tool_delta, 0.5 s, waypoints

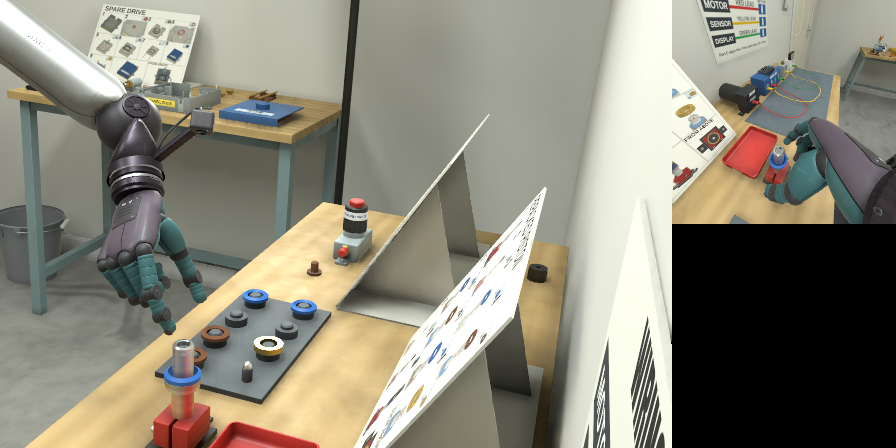R -138 382 757, 52 85 -14, -23 -2 -97, 45, tips 15 6 125, 15 87 126, 7 44 69, -10 41 61, -22 41 54. Base. Camera 536, 3 34 94, 100 -8 0

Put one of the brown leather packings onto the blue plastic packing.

R417387555510498485499t500500500i500500500m500499505r500499505l501499506
